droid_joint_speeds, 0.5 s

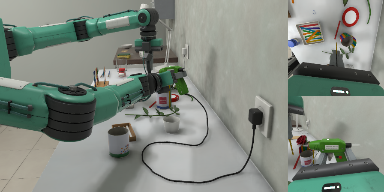R joints 77 4 -92 76 160 26 79, 734 242 180, 68 73 -3, 69 -63 37, 55. L joints 95 56 -85 89 92 -98 -74, 630 391 185, 0 -1 -100, 96 -29 1, 1. Torso joints 511. Base. Camera 637 -801 438, -3 95 -30, 100 2 -4

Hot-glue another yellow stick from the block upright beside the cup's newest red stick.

[0.00, 0.00, 0.00, 0.00, 0.00, 0.00, 0.00, 0.50, -0.20, -0.04, -0.03, -0.07, -0.11, 0.20, 0.09, 1.00, 0.001, 0.000, 0.000, 0.000]
